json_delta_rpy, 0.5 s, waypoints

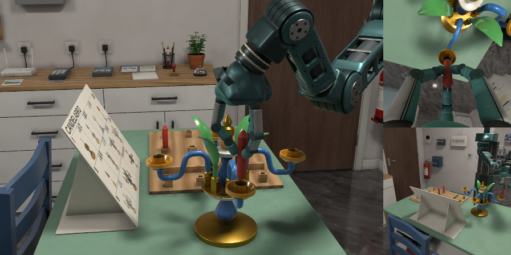R 530 348 272, -1 -3 -100, -99 16 1, 12, tips 0 -13 152, 13 7 152, -13 8 152. Base. Camera 675 1095 571, -7 -94 -32, -100 7 -1

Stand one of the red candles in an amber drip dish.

{"arm": {"position": {"x": 2.1, "y": -1.5, "z": -17.7}, "rotation": {"roll": 0.1, "pitch": 0.1, "yaw": 0.0}, "grip": 0.11, "thumb": {"thumb_x": -1.0, "thumb_y": 23.0, "thumb_z": -14.0}, "index": {"index_x": -29.0, "index_y": -15.5, "index_z": -22.8}, "middle": {"middle_x": 30.4, "middle_y": -18.4, "middle_z": -24.3}}}
